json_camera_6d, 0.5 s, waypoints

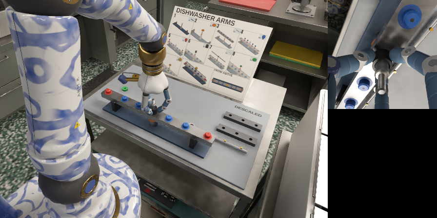R -35 -2 734, -2 73 68, 52 -58 63, 22, tips 0 -19 146, 16 9 146, -17 9 146. Base. Camera 598, 3 -73 -68
{"arm": {"position": [-0.035, -0.002, 0.734], "rotation": [-0.857, -0.364, 0.365, 0.515, -0.577, 0.633], "gripper": 0.022, "thumb": [0.000, -0.019, 0.146], "index": [0.016, 0.009, 0.146], "middle": [-0.017, 0.009, 0.146]}, "base": [0.000, 0.000, 0.000]}

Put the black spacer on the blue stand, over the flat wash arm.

{"arm": {"position": [-0.006, -0.035, 0.700], "rotation": [-0.954, -0.225, 0.199, 0.298, -0.626, 0.721], "gripper": 0.036, "thumb": [0.000, -0.026, 0.146], "index": [0.022, 0.013, 0.146], "middle": [-0.023, 0.012, 0.146]}, "base": [0.000, 0.000, 0.000]}
